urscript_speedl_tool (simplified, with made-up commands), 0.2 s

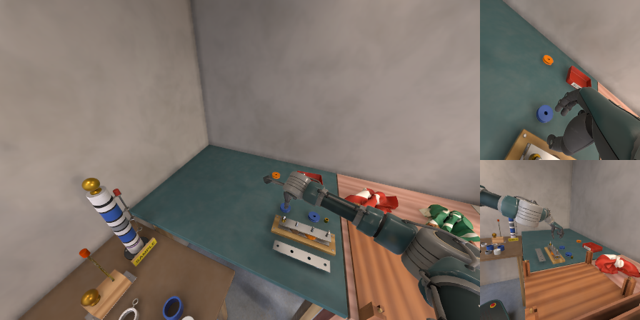R 211 561 484, -1 100 0, 40 0 92, 43, tips 15 17 125, 24 75 125, 6 75 125, -10 40 66, -22 39 60. Base. Camera 1453, 0 57 82, 100 0 0

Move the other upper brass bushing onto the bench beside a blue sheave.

speedl(in_tool([-0.011, -0.182, 0.038, 0.00, 0.00, 0.00]), a=5)
rq_move(166)
set_thumb([0.001, 0.010, 0.000])
set_index([0.000, 0.000, 0.000])
set_middle([0.000, 0.000, 0.000])
set_ring([0.000, 0.000, 0.000])
set_little([0.000, 0.000, 0.000])
set_base([0.000, 0.000, 0.00])
